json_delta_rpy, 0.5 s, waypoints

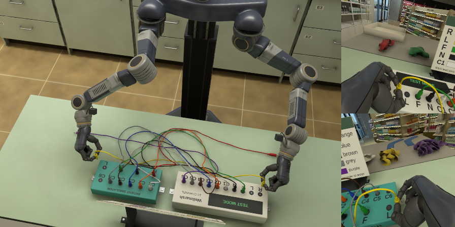R 641 -328 92, 29 65 -71, 91 -42 -1, 1, tips 18 35 106, 19 57 108, 7 45 63, -10 43 56, -22 41 51. L 648 345 106, 34 -66 -67, -91 -42 -4, 1, tips 18 -35 106, 19 -57 108, 7 -45 63, -10 -43 56, -22 -42 51. Base. Camera 1362 103 1427, -60 -10 -80, -18 98 1

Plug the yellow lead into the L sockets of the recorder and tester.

{"right": {"position": {"x": 2.5, "y": 0.3, "z": -4.5}, "rotation": {"roll": -0.3, "pitch": 0.0, "yaw": -0.1}, "grip": 0.00, "thumb": {"thumb_x": 1.3, "thumb_y": 8.6, "thumb_z": -3.9}, "index": {"index_x": 1.0, "index_y": -8.4, "index_z": -5.0}, "middle": {"middle_x": 0.0, "middle_y": 0.1, "middle_z": 0.0}, "ring": {"ring_x": -0.1, "ring_y": 0.2, "ring_z": -0.1}, "little": {"little_x": 0.7, "little_y": -0.8, "little_z": 0.8}}, "left": {"position": {"x": 2.7, "y": -0.2, "z": -4.0}, "rotation": {"roll": 0.2, "pitch": -0.2, "yaw": 0.4}, "grip": 0.00, "thumb": {"thumb_x": 1.3, "thumb_y": -9.5, "thumb_z": -5.3}, "index": {"index_x": 1.2, "index_y": 7.8, "index_z": -4.6}, "middle": {"middle_x": 0.0, "middle_y": 0.0, "middle_z": -0.1}, "ring": {"ring_x": -0.3, "ring_y": 0.4, "ring_z": -0.3}, "little": {"little_x": 0.3, "little_y": 0.0, "little_z": 0.0}}, "base": {"forward": -0.2, "left": -0.1, "turn_left": 0.0}}
